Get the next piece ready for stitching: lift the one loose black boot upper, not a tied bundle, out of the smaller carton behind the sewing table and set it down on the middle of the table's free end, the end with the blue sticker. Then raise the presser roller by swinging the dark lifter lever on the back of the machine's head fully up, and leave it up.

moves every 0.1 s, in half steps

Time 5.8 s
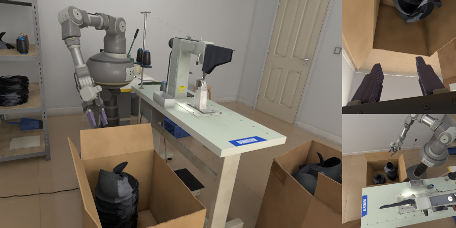C520 R428625519544576452562513578057e377505574

R500560500e500560500
R500556502e500556500
R500554502e500554500
R500552502e500552500
R500550500e500552500
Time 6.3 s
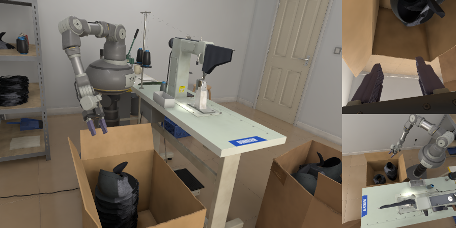C520 R428636519544576452562513578057e376516574

R500554500e500554500
R500550500e500552500
R500554500e502554500
R500554500e502556500
R500560500e502560500
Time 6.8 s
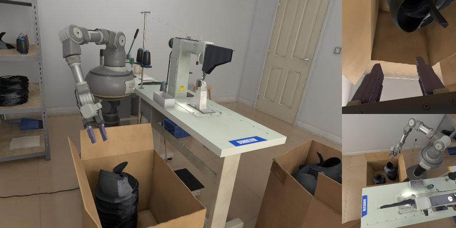C520 R428647519544576452562513578057e377527574

R500562500e500562500
R500558500e500558500
R500552500e500554500
R500556500e500556500
R500554502e500554500
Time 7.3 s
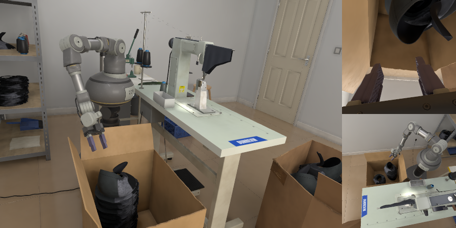C520 R428658519544576452562513578057e377538574

R500550502e500552500
R500546500e500548500
R500542500e500542502
R500534500e502534500
R500522500e498524502
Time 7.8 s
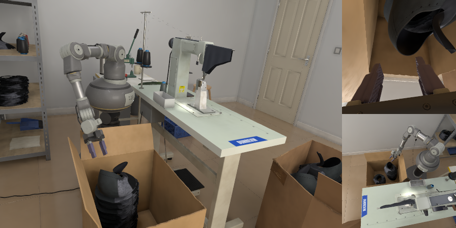C520 R428667519544576452562513578057e377547574

R500510500
hold
hold
R502504500
R505510495
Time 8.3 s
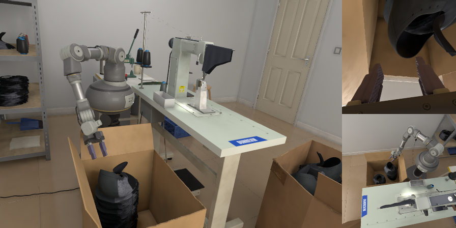C520 R428669519544576452562513578057e376548574

R510518487
R518534474500498502500
R528550464
R533564456498496502500
R537568453
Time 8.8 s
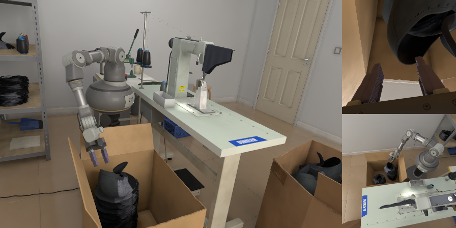C520 R433677513544576453560514579057e379557573

R535566455
R532560458
R527552466
R524544471500500500500
R519534479
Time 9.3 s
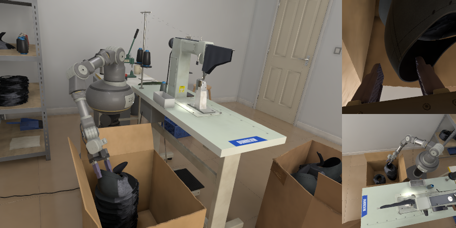C520 R439688506545576453560514579057e383573573

R512524486
R507514491
hold
hold
hold
R500500500500500500460
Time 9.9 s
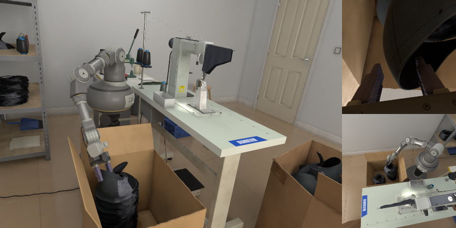C520 R440690505545576453560514579057e384579574

R500500500500500500460
R500500500500500500460
hold
R500498500500500500460
R500498500500500500474
hold
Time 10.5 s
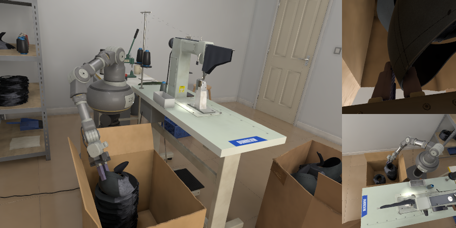C520 R440690504545576453560514579017e384579574

hold
hold
hold
hold
hold
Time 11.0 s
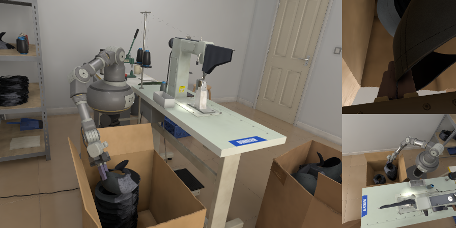C520 R440690504545576453560514579007e384579574

hold
hold
R502490500
R502478500
R506456501
